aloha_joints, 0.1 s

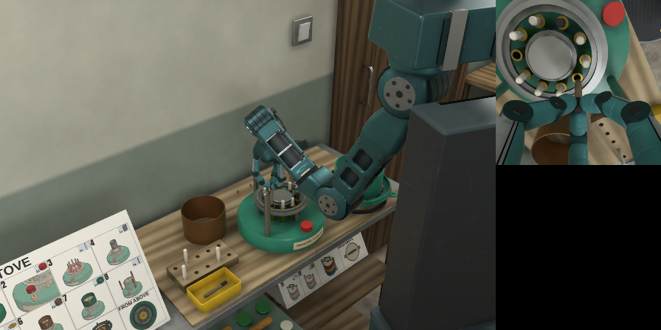R joints -33 17 106 -39 -105 -125, 449 157 199, 1 0 -100, -78 63 0, 5, tips 0 -11 151, 10 6 151, -9 5 151. Torso joints 813. Base. Camera -667 501 1008, 82 -20 -54, -26 -97 -3
[-0.573, 0.305, 1.856, -0.689, -1.830, -2.181, 0.03, 0.000, -0.011, 0.151, 0.010, 0.006, 0.151, -0.009, 0.005, 0.151, 0.813, 0.000, 0.000, 0.000]

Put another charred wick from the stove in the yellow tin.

[-0.643, 0.331, 1.877, -0.701, -1.870, -2.208, 0.00, 0.000, -0.004, 0.148, 0.001, 0.000, 0.146, 0.000, 0.000, 0.146, 0.813, 0.000, 0.000, 0.000]
